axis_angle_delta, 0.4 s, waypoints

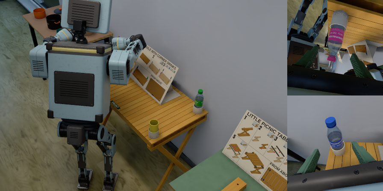R 669 -141 903, 75 -44 -49, -50 -86 1, 83. L 541 154 906, -62 -59 -51, 70 -72 0, 83. Base. Camera -1535 -625 2251, 77 11 -63, 14 -99 -1

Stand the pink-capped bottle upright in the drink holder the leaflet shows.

right position: 0.0 0.1 0.1; rotation: -0.57 0.69 -0.44 0.4
left position: 0.0 0.0 0.0; rotation: -0.20 -0.83 -0.52 0.2
base: 0.0 0.0 0.0
